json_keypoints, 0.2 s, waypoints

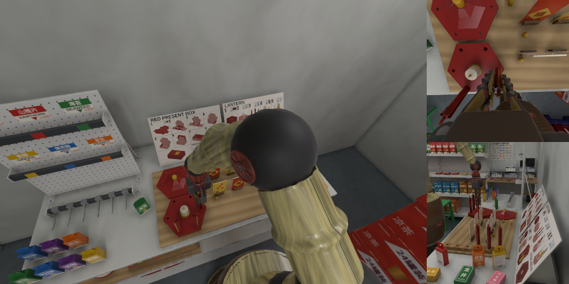R 422 203 140, 0 0 -100, 20 -98 0, 15. Camera 54 186 945, 66 -7 -75, -11 -99 0
{"arm": {"points": [421.8, 202.7, 260.4, 418.6, 219.8, 140.4, 425.7, 185.3, 140.4]}}

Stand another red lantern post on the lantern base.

{"arm": {"points": [421.7, 202.7, 254.7, 419.3, 216.1, 134.7, 424.9, 189.2, 134.7]}}
